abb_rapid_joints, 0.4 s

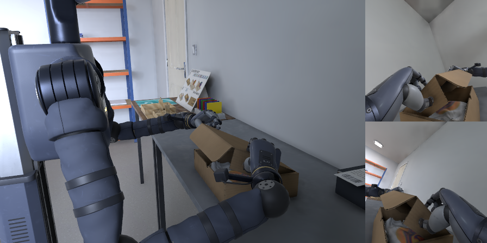R joints 7 24 4 100 115 -65 -56, 491 -151 140, 17 87 -46, 43 36 83, 17, tips 15 24 124, 15 68 126, 6 43 72, -10 41 64, -21 39 58. L joints 10 34 -15 101 128 -49 -64, 493 106 139, 15 -88 -45, -42 36 -83, 18, tips 14 -24 124, 15 -70 126, 7 -43 72, -10 -41 64, -21 -40 58. Torso joints 641. Base. Camera 136 -804 433, 25 94 -25, 96 -27 -4
T_ROB_R: MoveAbsJ [6.7,23.7,3.5,99.8,114.6,-64.8,-56.3], vmax, fine, tool0;
T_ROB_R: g_MoveTo 16.6;
T_ROB_R: Set_thumb [14.8,24.2,124.2];
T_ROB_R: Set_index [15.3,68.2,125.7];
T_ROB_R: Set_middle [6.1,43.3,72.3];
T_ROB_R: Set_ring [-9.6,40.6,64.3];
T_ROB_R: Set_little [-20.9,39.3,58.0];
T_ROB_L: MoveAbsJ [10.4,34.1,-14.7,100.7,127.7,-49.0,-64.1], vmax, fine, tool0;
T_ROB_L: g_MoveTo 17.7;
T_ROB_L: Set_thumb [14.2,-24.0,124.4];
T_ROB_L: Set_index [14.6,-70.1,125.8];
T_ROB_L: Set_middle [6.7,-43.3,72.1];
T_ROB_L: Set_ring [-9.8,-40.7,64.4];
T_ROB_L: Set_little [-20.9,-39.5,58.0];
Set_torso [641.5];
Set_base [0.0,0.0,0.0];

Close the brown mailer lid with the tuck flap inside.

T_ROB_R: MoveAbsJ [7.8,24.7,2.5,99.6,113.9,-65.5,-55.4], vmax, fine, tool0;
T_ROB_R: g_MoveTo 16.0;
T_ROB_R: Set_thumb [14.7,24.2,124.2];
T_ROB_R: Set_index [15.3,68.1,125.6];
T_ROB_R: Set_middle [6.0,43.5,72.6];
T_ROB_R: Set_ring [-9.7,40.6,63.9];
T_ROB_R: Set_little [-21.0,39.4,57.7];
T_ROB_L: MoveAbsJ [10.4,34.1,-14.6,100.5,127.8,-49.2,-64.2], vmax, fine, tool0;
T_ROB_L: Set_thumb [14.7,-23.4,124.4];
T_ROB_L: Set_index [14.6,-70.0,125.8];
T_ROB_L: Set_middle [6.6,-43.4,72.0];
T_ROB_L: Set_ring [-9.9,-40.7,64.5];
T_ROB_L: Set_little [-20.9,-39.8,57.3];
